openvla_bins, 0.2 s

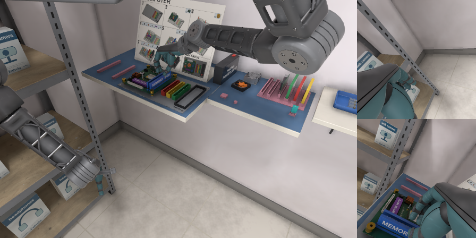R -65 -191 860, -27 71 65, -76 -57 31, 13, tips 15 32 125, 24 61 125, 6 61 125, -10 41 66. L -308 242 851, 0 77 64, 34 60 -72, 96, tips 15 12 123, 21 -106 124, 4 -106 125, -13 -107 122. Camera 1364, 0 -77 -64

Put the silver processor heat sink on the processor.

135 123 121 127 130 125 135 128 109 128 128 147 128 128 147 128 128 128 128 128 128 128 128 128 128 255 128 128 128 128 128 128 128 128 128 128 128 128
